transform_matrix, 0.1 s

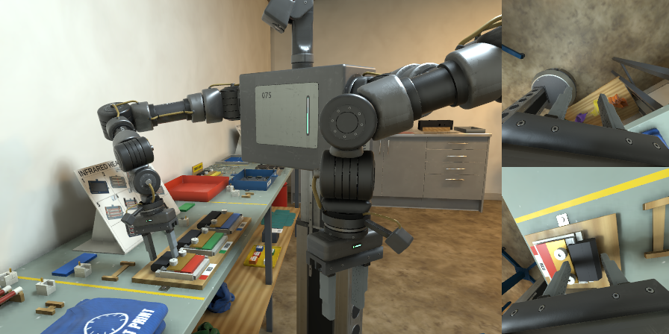R 418 -200 54, -10 17 -98, 49 -85 -20, 57. L 443 356 146, 0 0 -100, 94 -34 0, 48. Base. Camera 898 598 461, -71 -68 -18, -69 73 -2
right matrix: 0.869 0.485 -0.095 0.418 0.495 -0.852 0.172 -0.200 0.002 -0.197 -0.980 0.054; gripper: 0.057
left matrix: 0.337 0.942 -0.004 0.443 0.942 -0.337 -0.001 0.356 -0.002 -0.003 -1.000 0.146; gripper: 0.048
base: 0.000 0.000 0.000

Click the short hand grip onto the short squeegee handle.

right matrix: 0.869 0.488 -0.082 0.417 0.495 -0.858 0.138 -0.201 -0.002 -0.161 -0.987 0.095
left matrix: 0.337 0.942 -0.003 0.443 0.942 -0.337 -0.001 0.356 -0.002 -0.003 -1.000 0.146
